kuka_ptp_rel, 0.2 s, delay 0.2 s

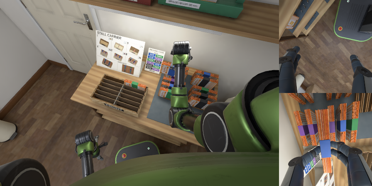R joints 16 15 107 -14 -81 -163, 575 -395 241, 5 -3 -100, -81 59 -6, 20, tips 0 -18 145, 12 19 146, -12 19 146. L joints 6 -30 110 0 -110 0, 224 235 -14, 17 2 -98, -98 -10 -17, 126, tips 0 75 145, 12 -74 147, -12 -74 147. Torso joints 718. Base. Head -15 62. Camera 94 -18 904, 45 -12 -89, -26 -97 0

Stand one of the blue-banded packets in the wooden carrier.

R: PTP_REL {A1 -5.42, A2 1.36, A3 -1.69, A4 -2.65, A5 -1.75, A6 4.77}
R: GRIP(5.2)
